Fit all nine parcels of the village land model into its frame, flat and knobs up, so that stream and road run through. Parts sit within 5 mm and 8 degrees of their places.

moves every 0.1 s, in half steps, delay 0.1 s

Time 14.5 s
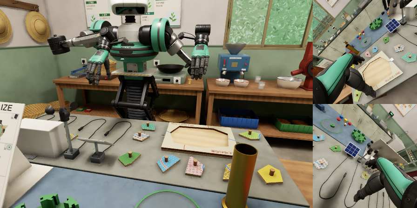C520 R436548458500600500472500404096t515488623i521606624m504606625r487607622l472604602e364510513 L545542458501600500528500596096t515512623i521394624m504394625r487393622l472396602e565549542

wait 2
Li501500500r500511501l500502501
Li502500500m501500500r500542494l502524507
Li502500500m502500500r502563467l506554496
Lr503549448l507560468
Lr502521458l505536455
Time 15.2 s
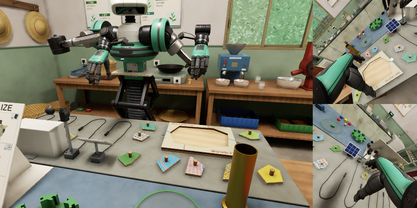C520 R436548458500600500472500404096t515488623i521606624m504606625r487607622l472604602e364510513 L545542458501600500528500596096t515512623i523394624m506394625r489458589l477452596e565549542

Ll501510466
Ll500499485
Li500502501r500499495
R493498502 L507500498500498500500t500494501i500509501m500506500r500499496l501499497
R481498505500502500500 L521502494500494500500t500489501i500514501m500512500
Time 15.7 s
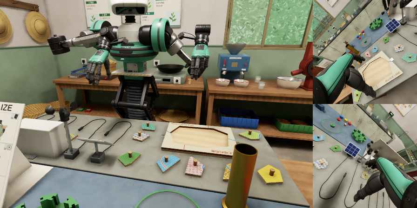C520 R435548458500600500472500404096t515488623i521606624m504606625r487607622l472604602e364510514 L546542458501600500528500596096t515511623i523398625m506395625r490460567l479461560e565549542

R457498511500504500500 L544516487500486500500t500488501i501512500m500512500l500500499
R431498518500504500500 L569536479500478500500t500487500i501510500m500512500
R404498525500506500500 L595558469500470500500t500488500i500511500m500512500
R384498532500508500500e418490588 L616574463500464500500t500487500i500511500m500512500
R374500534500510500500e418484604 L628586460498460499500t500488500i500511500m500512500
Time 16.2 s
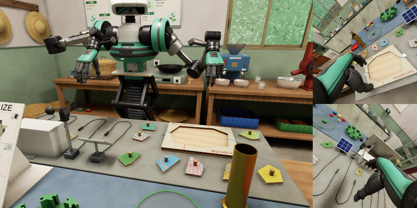C520 R414547464500600500467500406096t515488623i521606624m504606625r487607622l472604602e348510529 L567554451499600501505499600058t515490624i524419626m506416625r490460566l478461560e564550544

R371500534500510500500e428484614 L632588458498458499500t500489500i500511500m500512500
R371500534500510500500e440482621 L632588458498460499500t500490500i500506500m500510500
R370498533502510501500 L629588458500460497500t500498500i500504500m500505500
R370500533502510501500 L613588463500464497500t500497500i500502500m501503500
R371500534500510500500 L592588469498470496500i500503499
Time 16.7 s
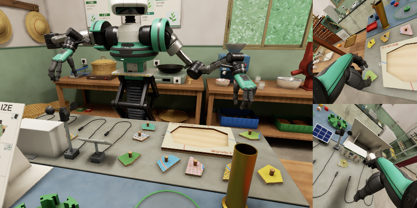C520 R379547475500600500458500409096t515488623i521606624m504606625r487607622l472604602e334504562 L601578439499600502469498595035t515479624i524429626m506429625r490460566l478461560e564550537

R381500532500510500500 L563584479497480497500t501490498i499506498m500505498r500500498l501500498
R398500527500508500500 L536580488497488497500t500498500i500501500m500501500r500500499l501500500
R425500519500506500500 L516566493i500498501m500499501r500500501
R453498510 L505546497m500498501r500500501l500500501
R475498505 L501524498
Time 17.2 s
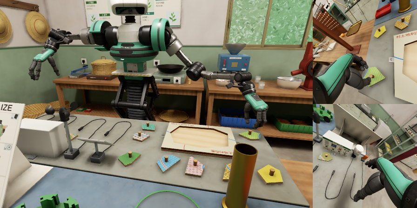C520 R356547482500600500453500412096t515488623i521606624m504606625r487607622l472604602e334499583 L610597436500600500460500591030t515475624i524431625m506431626r490460566l479461559e562552532

L500510500t500501500
hold
hold
L499500502t500499500i500501500m500501500
L499510504501500498500t500495500i500506500m500505500
L501520506m500505500
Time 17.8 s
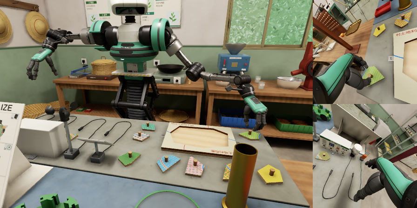C520 R354547482500600500453500412096t515488623i521606624m504606625r487607622l472604602e334499583 L610599437500600500460500591027t515475624i524432626m506432625r490460566l479461560e561552532

L501526506t500495500i500506500m500505500
L500526503t500496500i500506500m500505500
L499518502t500496500i500506500m500505500
L500508500t500496500i500506500m500506500
Lt500496500i500506500m500506500
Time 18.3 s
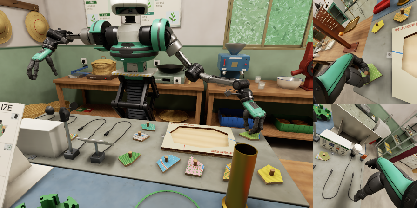C520 R355547482500600500453500412096t515488623i521606624m504606625r487607622l472604602e334499583 L610605437501600501460500591011t515468624i524442626m506441626r490460566l479461560e560553532

L500500500t500496500i500506500m500506500
Lt500498499i500502499m500501499
Lt500497499i499501499m500501499r500500499l500500499
Lr500500498l500500498
Lr500500497
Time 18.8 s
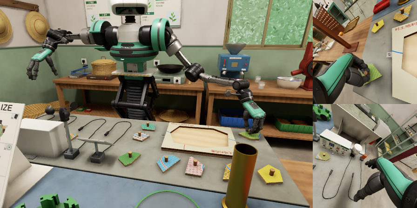C520 R355547482500600500453500412096t515488623i521606624m504606625r487607622l472604602e334499583 L610605437501600501460500591008t515467624i523445626m506443626r490460565l478461559e560553532

L500496500
L500488500
L500476500
L493456499500506500500
L483442499500516500500
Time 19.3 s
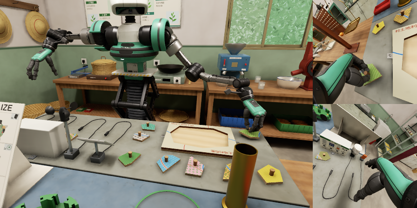C520 R355547482500600500453500412096t515488623i521606624m504606625r487607622l472604602e334499583 L610600437501600500461500592007t515466624i523445626m506443626r490460563l478461558e561553533

L466446501500532500500
L452462502500546500500
L439480499499560502500
L427492497499570502500
R500500500 L422500498499574502500
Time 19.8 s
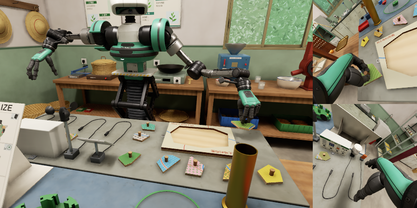C520 R355547482500600500453500412096t515488623i521606624m504606625r487607622l472604602e334499583 L596591437501600499507500600007t515466624i523445626m507443626r490460563l478461558e564550537

L420500500499576502500
L423500499499574502500
L430500497497566503500
L444506499499552504500
L460514498500540503500
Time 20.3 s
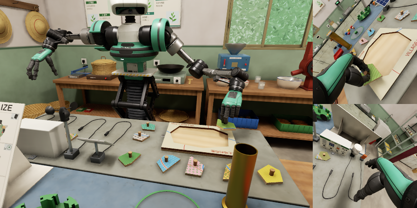C520 R354547482500600500453500412096t515488623i521606624m504606625r487607622l472604602e334499583 L577591437499600498564502577007t515466624i523445626m507443626r490460563l478461558e566548532

L477526499502524501500
L490534500500510500500
L497530500
L500520500
hold
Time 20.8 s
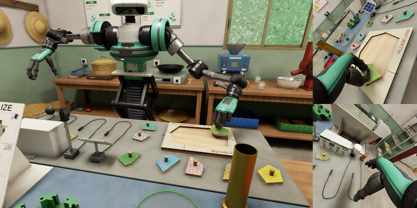C520 R355547482500600500453500412096t515488623i521606624m504606625r487607622l472604602e334499583 L574599437499600498572502569007t515466624i523445626m507443626r490460563l478461558e565548529

hold
hold
L496504502490498500500
L492508501482494500500
L494508501487496500500
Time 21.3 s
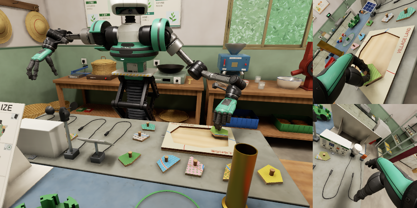C520 R355547482500600500453500412096t515488623i521606624m504606625r487607622l472604602e334499583 L573600437499600491571507571007t515466624i523445626m507443626r490460563l478461558e563551533

L500504500
L501508498
L500512500
L503512503
L505508504
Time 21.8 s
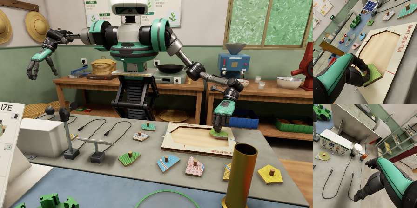C520 R355547482500600500453500412096t515488623i521606624m504606625r487607622l472604602e334499583 L573602437499599490570508571007t515466624i523445626m507443626r490460563l478461558e562552533

L505506504
L503504503
L502504501
hold
L499502502m500502499r500499499l501499499
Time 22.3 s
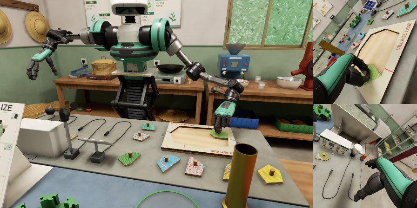C520 R354547482500600500453500412096t515488623i521606624m504606625r487607622l472604602e334499583 L574604438499599490570508571007t515466624i523445626m507443626r490460563l479461557e562552533

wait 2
L500500500m500501499
hold
Lt500499500m500501500
L500498500t500501500i500499500m500499500
L500496500t500502500i500498500
Lt500502500i500497500m500498500
L500496500t500503500i500497500m500497500
L500496500t500505500i500493500m500493500r500500501
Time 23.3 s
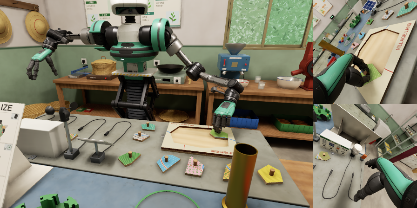C520 R354547482500600500453500412096t515488623i521606624m504606625r487607622l472604602e334499583 L573603438499599490570508571012t515468624i523442626m507441625r490459562l479460557e562552533

L500494500t500510500i500488500m500489500r500500502l500500502
L500492500t500507500
L500488500t500503500r500500502
L500480500l500501501
L490468502r500501501
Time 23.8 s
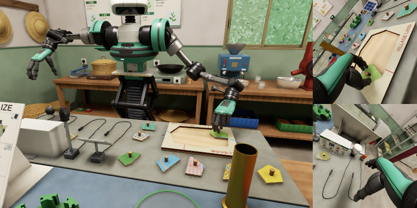C520 R354547482500600500453500412096t515488623i521606624m504606625r487607622l472604602e334499583 L573600438499599490570508571031t515476624i523430626m507430625r490459565l479460559e563551534

L474460507
L450470514503504500500
L428482516503506500500
L405492521503506500500
L389498526504508501500
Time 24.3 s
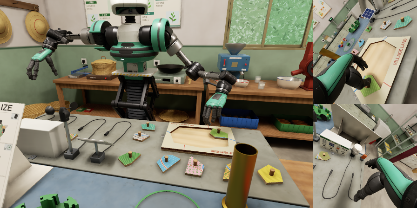C520 R355547482500600500453500412096t515488623i521606624m504606625r487607622l472604602e334499583 L558594442500600491573506568031t515476624i523430626m507430625r490460566l479461559e561553541

L380500526504508501500
L380500526504508501500
L381500529504508501500
L382498528504508501500
L380498526504508501500
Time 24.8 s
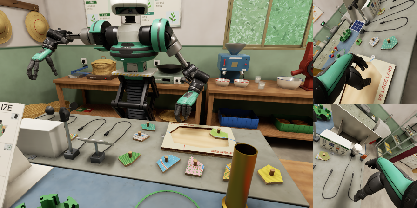C520 R354547482500600500453500412096t515488623i521606624m504606625r487607622l472604602e334499583 L525594450500600496578503563031t515476624i523430626m507430625r490460566l479461559e556557546

L380498526503508500500
L383500526504508498500
L389500526504508501500
L408500521504508501500e470518486
L429504517
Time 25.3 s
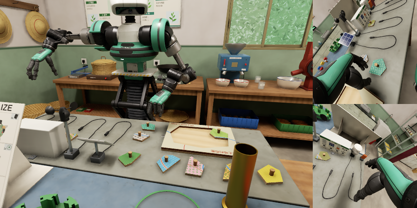C520 R354547482500600500453500412096t515488623i521606624m504606625r487607622l472604602e334499583 L495594457501600500582500557031t515476624i523430626m507430625r490460566l479461559e550561544

L454512512
L478520505500502500500
L492518501
L499514502
hold
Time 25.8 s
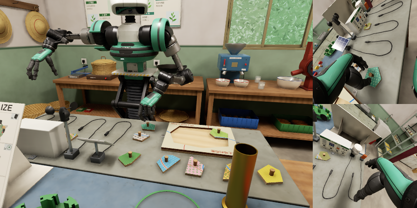C520 R355547482500600500453500412096t515488623i521606624m504606625r487607622l472604602e334499583 L489598459501600500583499556031t515476624i523430626m507430625r490460566l479461559e547563544

L500502500
hold
hold
L503512500t500497500i500503500m500503500
L503526500502500501500t500495500i500506500m500505500
L503528500t500495500m500505500
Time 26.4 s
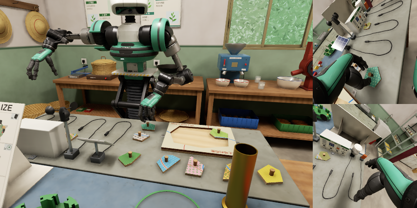C520 R354547482500600500453500412096t515488623i521606624m504606625r487607622l472604602e334499583 L489600459501600500583499556028t515474624i523432626m507432625r490460566l479461559e547563544

L502524501t500495500i500506500m500505500
L500516500t500496500i500506500m500505500
L500508500t500496500i500506500m500505500
Lt500496500i500506500m500505500
Lt500495500i500506500m500505500
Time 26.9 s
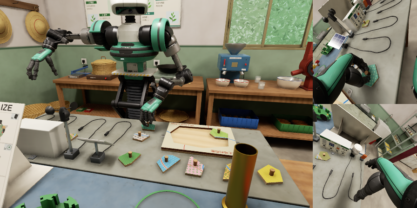C520 R354547482500600500453500412096t515488623i521606624m504606625r487607622l472604602e334499583 L489605459500600501583499556012t515467625i523441626m507440625r490460566l479461559e546563545

Lt500499500i500503500m500505500
Li500501499m500503500
Lt500495499i500503499m500501499
Li500503499r500499499l500500499
L500498500r500499498l500499498
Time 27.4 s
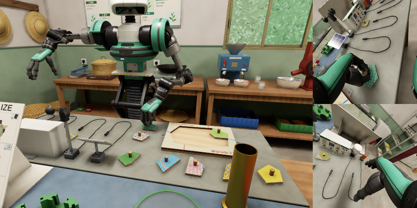C520 R354547482500600500453500412096t515488623i521606624m504606625r487607622l472604602e334499583 L489605459500600501583499556007t515466625i524444626m507444626r490460566l479461559e546563545

L500488500t500497499
L501476498
L509456495499494502500
L526442487499488502500
L549446478500476500500
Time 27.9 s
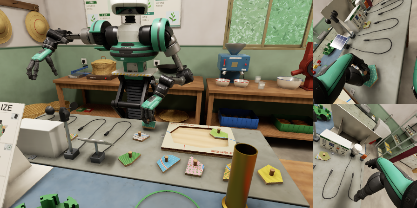C520 R354547482500600500453500412096t515488623i521606624m504606625r487607622l472604602e334499583 L491598458500600500581500559006t515465625i524445626m507443625r490459564l478460557e548562544

L570458464500464500500e497502503
L590478452500452500500
L607492445500442500500
L614498443498440499500
L616500443498438499500
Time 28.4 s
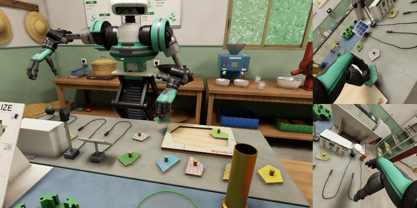C520 R354547482500600500453500412096t515488623i521606624m504606625r487607622l472604602e334499583 L513591446499600500550501586006t515465625i524445626m507443625r490459564l478460557e547563544

L618502441498438499500
L616500440498438499500
L616500440498438499500t502497499r500500499
L616500440497438497500
L609500442497442497500
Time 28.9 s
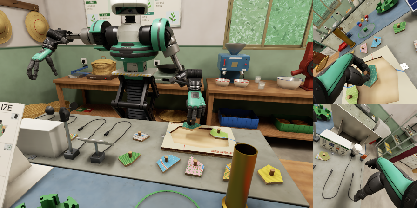C520 R354547482500600500453500412096t515488623i521606624m504606625r487607622l472604602e334499583 L545591430499600499495501600006t516465624i524445626m507443625r490459563l478460557e544564534

L600500447498446496500
L581506458500456497500
L559514468500468497500
L534526481498482496500
L513534493
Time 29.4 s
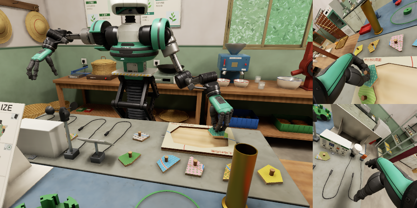C520 R354547482500600500453500412096t515488623i521606624m504606625r487607622l472604602e334499583 L567593418501600498456502590006t516465624i524445626m507443625r490459563l478460557e542563523

L504530498498498499500
L501520498
hold
Lt499497499
L499500502
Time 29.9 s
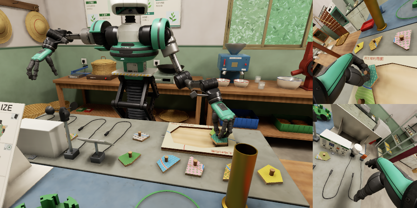C520 R354547482500600500453500412096t515488623i521606624m504606625r487607622l472604602e334499583 L568599418502600498454503589006t516465624i524445626m507443625r490459563l478460557e541563523

hold
hold
hold
L500502500500500497500
L499506502499500494500
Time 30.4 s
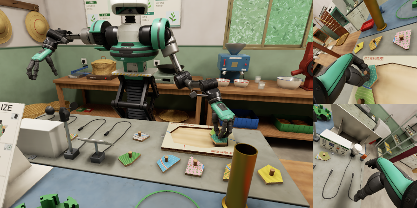C520 R354547482500600500453500412096t515488623i521606624m504606625r487607622l472604602e334499583 L568599418503600497454503589006t515465624i524445626m507443625r490459563l478460557e541563523

L499506502498500496500
L499506502
L500508500
L502510501
L504510501
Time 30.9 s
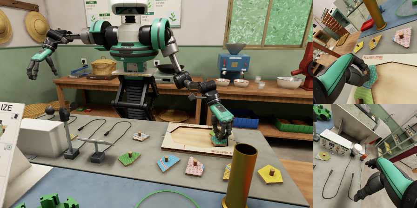C520 R354547482500600500453500412096t515488623i521606624m504606625r487607622l472604602e334499583 L568602418504600497454505589006t515465624i524445626m507443625r490459563l478460557e540564524

L507510501t501497499m499502499
L507508498
L504504498
L503502500
L500502500
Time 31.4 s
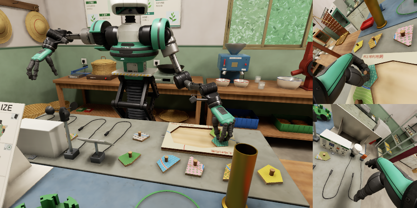C520 R354547482500600500453500412096t515488623i521606624m504606625r487607622l472604602e334499583 L569604418504600497454505589006t516465624i524445626m506444625r490459563l478460557e541564524

L499502502
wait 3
L500498500t500499500i500501500m500501500
Lt500501500i500501500m500501500
Li500499500m500499500
L500496500t500501500i500498500m500498500
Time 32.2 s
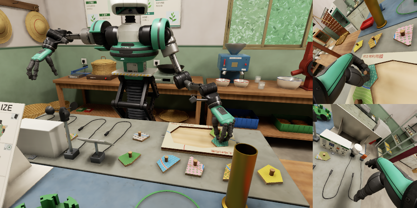C520 R354547482500600500453500412096t515488623i521606624m504606625r487607622l472604602e334499583 L569604418504600497454505589007t515466624i524445626m506444625r490459563l478460557e541564524

Lt500502500i500497500m500497500
L500496500t500503500i500497500m500497500
L500494500t500508500i500489500m500491500r500500501l500500501
L500492500t500509500i500488500m500490500r500500502
L500486500t500506500m500492500l500500501
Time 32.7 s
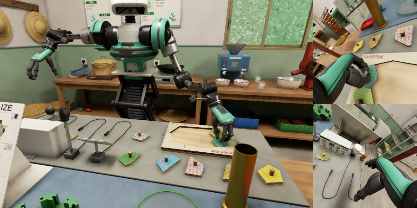C520 R354547482500600500453500412096t515488623i521606624m504606625r487607622l472604602e334499583 L569603418504600497454505589025t515474624i524434626m506434625r490459564l478460558e541564524

L498478499r500500502l501500501
L488468496500502500500
L472462493502504501500r500501501
L446468487502510501500l500501501
L421482480502514501500
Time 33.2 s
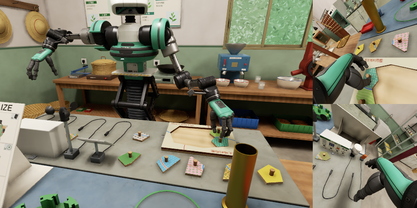C520 R355547482500600500453500412096t515488623i521606624m504606625r487607622l472604602e334499583 L562595416504600497458504590031t515476624i524430626m506430625r490460566l479461559e540563522

L396492472502518501500
L379496468502522501500
L370498466502524501500
L369500468502524501500
L367500467500524503500
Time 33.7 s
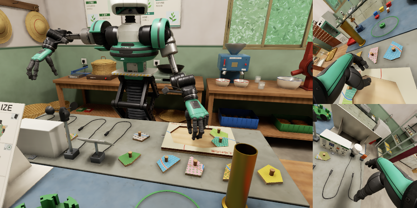C520 R354547482500600500453500412096t515488623i521606624m504606625r487607622l472604602e334499583 L530594409503600498477503597031t515476624i524430626m506430625r490460566l479461560e531564515

L369498465500524503500
L370498466503524503500
L370498466503524503500
L372498468502524501500e464478452
L379500468502522501500e472474452
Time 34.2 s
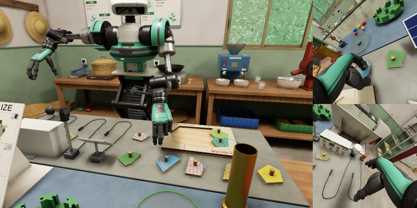C520 R354547482500600500453500412096t515488623i521606624m504606625r487607622l472604602e334499583 L493594400501600500499500600031t515476624i524430626m506430625r490460566l479461560e518561504

L401502473500518503500e481472456
L423506481500514503500e484476466
L453514488499508502500
L474522494499504502500
L491520498
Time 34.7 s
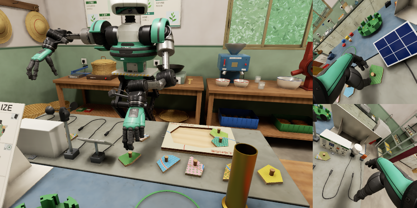C520 R354547482500600500453500412096t515488623i521606624m504606625r487607622l472604602e334499583 L475597395500600500510500599031t515476624i524430626m506430625r490460566l479461560e513556496

L500514500e508498496
L502506501500500500500e511498496
L503500500
hold
hold
L499512502t500498500i499505499m500502500
